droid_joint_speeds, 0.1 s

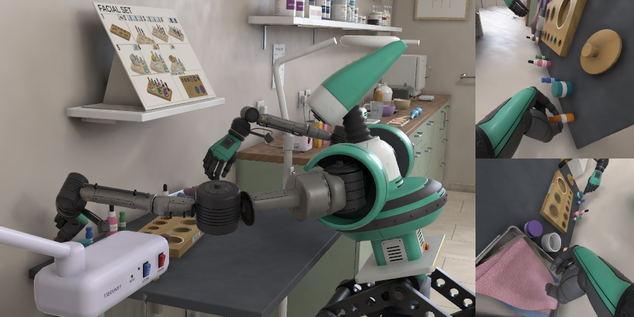R joints 104 62 -71 98 -88 72 130, 616 -261 892, 34 -28 -90, 25 95 -20, 26, tips 15 26 124, 21 68 125, 4 67 125, -13 67 122, -27 70 109. L joints 100 48 -72 43 119 -65 -112, 751 389 832, 59 7 -81, -9 100 1, 4, tips 15 -33 124, 16 -60 125, 7 -44 66, -9 -40 58, -21 -40 53. Torso joints 111. Base. Camera -240 1652 1343, 38 -91 -18, -92 -39 2

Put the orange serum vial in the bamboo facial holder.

[0.00, 0.00, 0.00, 0.00, 0.00, 0.00, 0.00, 0.73, 0.000, 0.000, 0.000, 0.000, 0.000, 0.000, 0.000, 0.000, 0.000, 0.000, 0.000, 0.000, 0.000, 0.000, 0.000, 0.09, 0.12, 0.02, 0.21, -0.07, -0.05, 0.18, 1.00, 0.000, 0.000, 0.000, 0.000, 0.000, 0.000, 0.000, 0.000, 0.000, 0.000, 0.000, 0.000, 0.000, 0.000, 0.000, 0.000, 0.000, 0.000, 0.00]
